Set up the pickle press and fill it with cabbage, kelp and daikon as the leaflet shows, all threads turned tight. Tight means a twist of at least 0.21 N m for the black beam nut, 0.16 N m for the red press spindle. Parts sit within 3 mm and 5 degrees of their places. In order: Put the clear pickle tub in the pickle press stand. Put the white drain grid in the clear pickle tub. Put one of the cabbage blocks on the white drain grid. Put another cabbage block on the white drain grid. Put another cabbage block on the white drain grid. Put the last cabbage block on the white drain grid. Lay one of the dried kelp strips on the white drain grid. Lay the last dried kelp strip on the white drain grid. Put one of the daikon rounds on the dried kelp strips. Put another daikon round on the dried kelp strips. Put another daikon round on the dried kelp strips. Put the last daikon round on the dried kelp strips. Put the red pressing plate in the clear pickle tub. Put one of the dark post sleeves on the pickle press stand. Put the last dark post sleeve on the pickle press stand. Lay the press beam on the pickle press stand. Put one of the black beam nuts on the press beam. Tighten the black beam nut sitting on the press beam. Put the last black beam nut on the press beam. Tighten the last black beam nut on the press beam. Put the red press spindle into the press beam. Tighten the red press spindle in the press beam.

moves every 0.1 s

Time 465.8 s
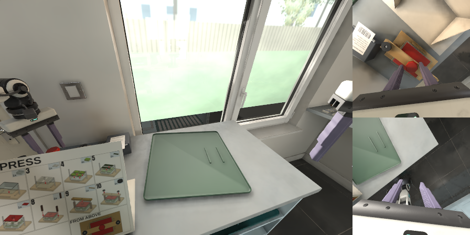C531 R590557294499600500586501449060e630523240 L371594342500600500458500409055e375529267

hold
hold
hold
L500490500
L500477499
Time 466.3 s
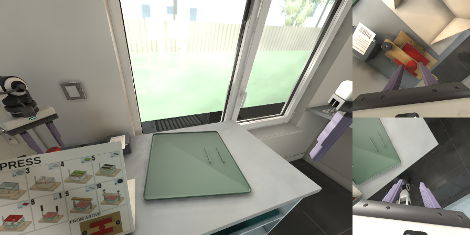C531 R590557294499600500586501449060e631523240 L371591342500600500458500409055e375528267

L501463498
L503454496500500500535
L506451491e503480496
L509452485
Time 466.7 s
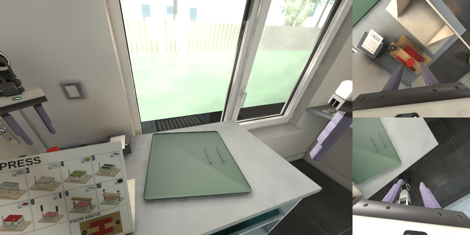C531 R590557294499600500586501449060e630523240 L373571339500600500458501409069e376521266

L514458476
L518468467
L521480460
L524490456
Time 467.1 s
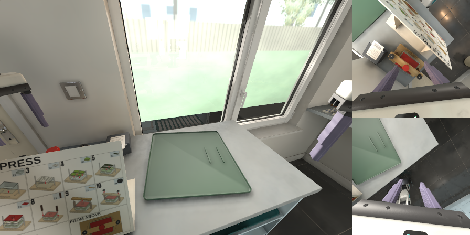C531 R590557294499600500586501449060e630523240 L381559324500600501458501409090e371519257

L526496455
L526499457
L521502464
L515503474e494505485
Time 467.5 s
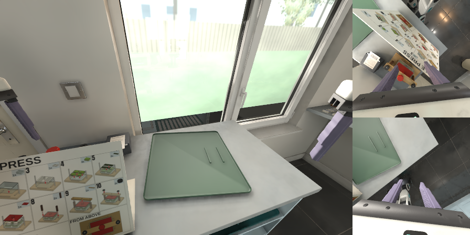C531 R590557294499600500586501449060e630523240 L390558307499600501458501409090e365525246

L508503487
L503502496
hold
hold
